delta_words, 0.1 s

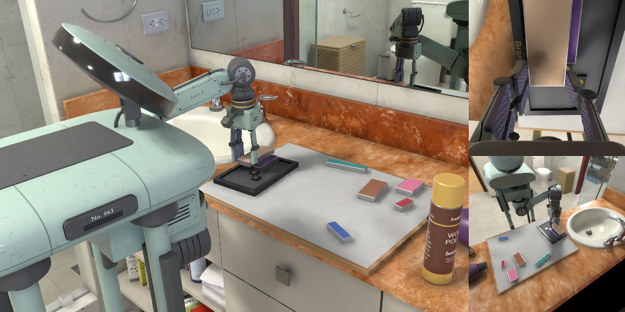R -2 603 1310, 0 100 0, 77 0 -64, 46. Base. Camera 673, -2 42 91, 100 6 0

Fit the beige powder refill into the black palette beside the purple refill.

R left 7 down 1 away 4 ccw 1 close 7 B500500500
